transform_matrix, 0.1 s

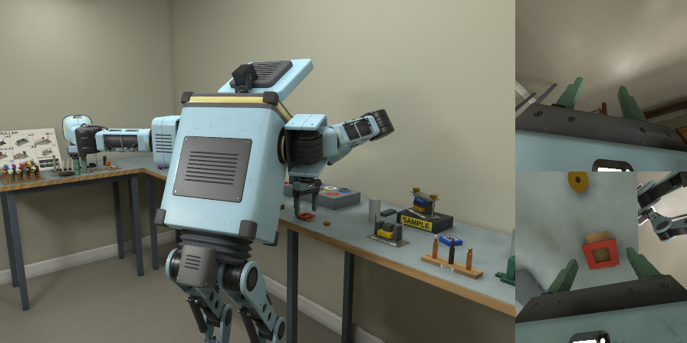R 348 -163 38, -1 0 -100, -88 48 1, 88. L 120 815 174, 0 0 -100, -91 -41 0, 64. Base. Camera -1225 -632 541, 90 39 -20, 40 -92 -1
right matrix: -0.478 -0.878 -0.007 0.348 -0.878 0.478 0.001 -0.163 0.002 0.006 -1.000 0.038; gripper: 0.088
left matrix: 0.415 -0.910 0.000 0.120 -0.910 -0.415 0.001 0.815 -0.001 0.000 -1.000 0.174; gripper: 0.064
base: 0.000 0.000 0.000

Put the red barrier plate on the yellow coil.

right matrix: -0.478 -0.879 -0.006 0.348 -0.879 0.478 0.002 -0.163 0.001 0.006 -1.000 0.025
left matrix: 0.415 -0.910 0.000 0.119 -0.910 -0.415 0.001 0.815 -0.001 0.000 -1.000 0.174
